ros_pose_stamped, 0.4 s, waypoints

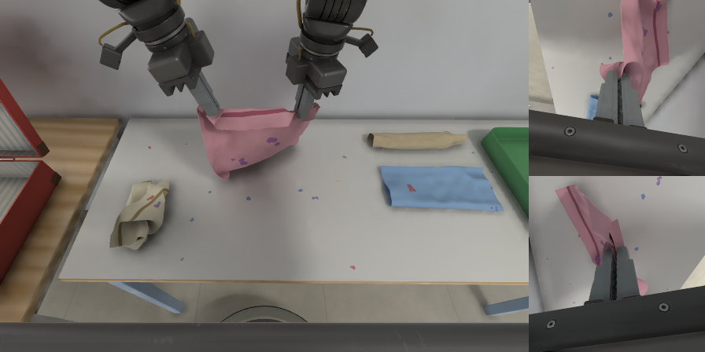R 522 -73 224, 0 11 -99, -91 -41 -5, 3. L 473 92 274, 0 -31 -95, 100 -1 0, 2. Base. Head 0 55. Camera 121 0 567, 57 0 -82, 0 -100 0
right_pose: {position: {x: 0.5218, y: -0.0735, z: 0.2244}, orientation: {x: -0.840, y: 0.541, z: 0.027, w: 0.046}}
right_gripper: {position: 0.0032}
left_pose: {position: {x: 0.4734, y: 0.0923, z: 0.2744}, orientation: {x: 0.701, y: 0.696, z: -0.110, w: 0.110}}
left_gripper: {position: 0.0019}
base: {forward: 0.0000, left: 0.0000, turn_left: 0.000}
head: {pan: 0.001, tilt: 0.961}

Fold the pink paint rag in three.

right_pose: {position: {x: 0.5276, y: -0.1193, z: 0.2625}, orientation: {x: -0.803, y: 0.592, z: 0.036, w: 0.060}}
right_gripper: {position: 0.0036}
left_pose: {position: {x: 0.4933, y: 0.0572, z: 0.3054}, orientation: {x: 0.704, y: 0.697, z: -0.095, w: 0.103}}
left_gripper: {position: 0.0029}
